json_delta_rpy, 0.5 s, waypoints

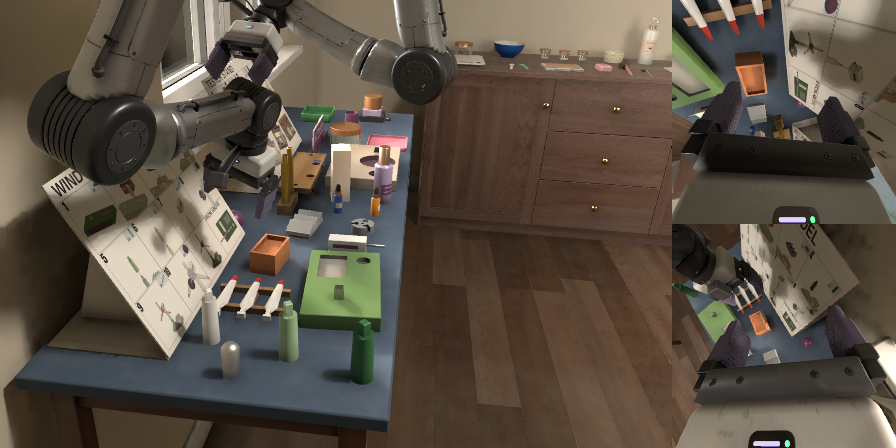R 281 -133 333, 13 75 -65, 99 -17 0, 94. L 187 30 164, 26 -14 -95, 96 -4 27, 94. Base. Camera -333 881 581, 33 -84 -43, -92 -38 3

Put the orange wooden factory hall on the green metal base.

{"right": {"position": {"x": 0.2, "y": -0.1, "z": 0.1}}, "left": {"position": {"x": -9.4, "y": -30.0, "z": -23.0}, "rotation": {"roll": 17.9, "pitch": -7.2, "yaw": -30.8}}, "base": {"forward": 0.0, "left": -0.2, "turn_left": 0.0}}
